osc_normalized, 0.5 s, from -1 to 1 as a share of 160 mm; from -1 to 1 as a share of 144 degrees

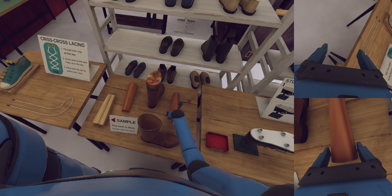R 567 -123 66, 44 -3 -90, -11 -99 -2, 84. L 200 646 284, 15 56 -82, 90 27 35, 94. Base. Head 8 56. Camera 101 10 968, 55 8 -83, 15 -99 0

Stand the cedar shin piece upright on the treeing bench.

[0.055, 0.101, 0.374, 0.094, 0.079, -0.069, -0.62, 0.000, 0.000, 0.000, 0.000, 0.000, 0.000, -1.00, 0.000, 0.000, 0.000, 0.000, 0.000]
